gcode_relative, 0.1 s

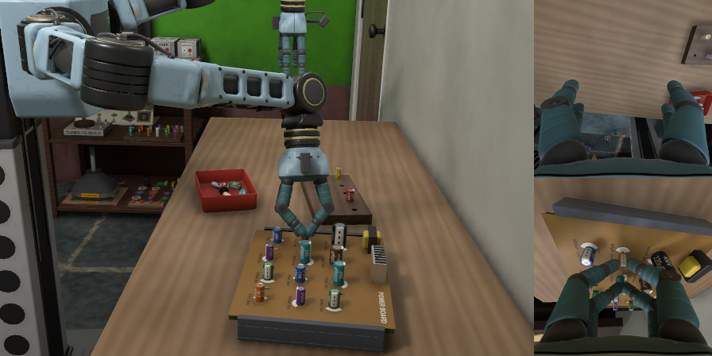R 500 -421 69, 2 -36 -93, 100 -5 4, 5, tips 18 -10 130, 19 11 130, -19 4 128, -19 -6 128. L 542 178 232, 0 0 -100, 0 -100 0, 112, tips 19 66 131, 19 -66 131, -19 -66 131, -19 66 131. Base. Camera 359 -1288 480, 8 93 -35, 100 -8 2

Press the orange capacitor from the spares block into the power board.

T1 G91 G1 X0.2 Y-0.5 Z-2.0 A0.0 B0.0 C0.0 S0.0
T2 G91 G1 X-0.2 Y0.3 Z0.0
